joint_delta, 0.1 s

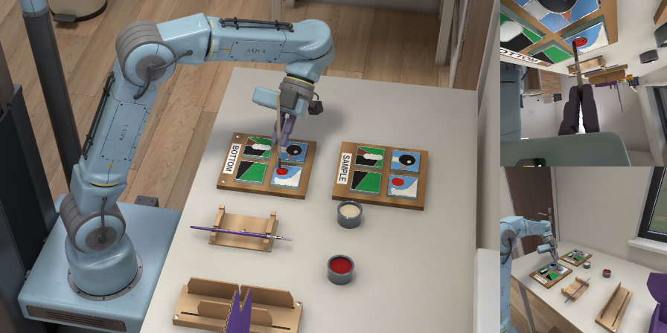R joints -37 18 -9 89 -81 135 83, 441 113 96, -18 -71 -69, 97 -25 0, 6. Torso joints 199. Camera 672 -1070 1193, -17 70 -70, 98 21 -3

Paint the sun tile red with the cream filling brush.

R506508497489500499491494
